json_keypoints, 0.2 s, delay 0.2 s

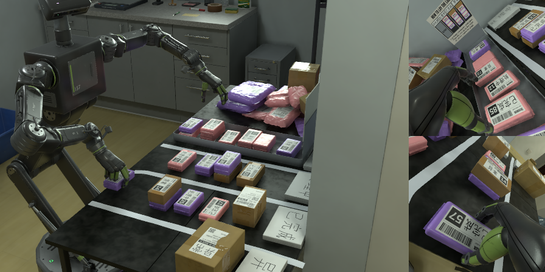R 339 -162 42, -4 0 -100, 100 1 -4, 62, tips 15 3 126, 24 80 125, 7 80 125, -10 42 56, -22 42 51. L 473 424 183, 7 1 -100, -100 -1 -7, 88, tips 15 4 125, 23 -98 125, 6 -98 125, -10 -40 66, -21 -39 59. Base. Camera 1412 -1485 1073, -41 79 -45, 89 45 -2
{"right": {"points": [343.9, -161.9, 161.9, 298.6, -162.2, 43.5, 380.3, -161.1, 40.5], "thumb": [15.3, 3.0, 125.8], "index": [23.9, 79.7, 125.4], "middle": [6.9, 79.7, 125.2], "ring": [-10.1, 42.2, 55.9], "little": [-22.1, 42.2, 50.6]}, "left": {"points": [464.7, 422.6, 303.1, 419.5, 422.9, 179.6, 526.8, 424.1, 187.1], "thumb": [14.6, 4.4, 124.8], "index": [23.2, -98.4, 125.0], "middle": [5.8, -98.0, 125.2], "ring": [-9.7, -40.5, 65.9], "little": [-21.3, -38.7, 59.3]}, "base": [0.0, 0.0, 0.000]}

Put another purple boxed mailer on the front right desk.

{"right": {"points": [344.8, -162.4, 157.7, 306.7, -162.5, 39.1, 373.5, -161.6, 36.5], "thumb": [16.4, 29.4, 125.3], "index": [22.5, 63.6, 122.7], "middle": [6.3, 63.8, 121.2], "ring": [-10.6, 41.7, 56.6], "little": [-21.7, 42.2, 50.5]}, "left": {"points": [464.5, 422.0, 303.5, 419.2, 422.0, 180.0, 526.7, 423.4, 187.6], "index": [23.2, -99.0, 125.2], "middle": [5.8, -98.8, 125.0], "ring": [-9.7, -40.5, 65.7], "little": [-21.1, -38.7, 59.3]}}
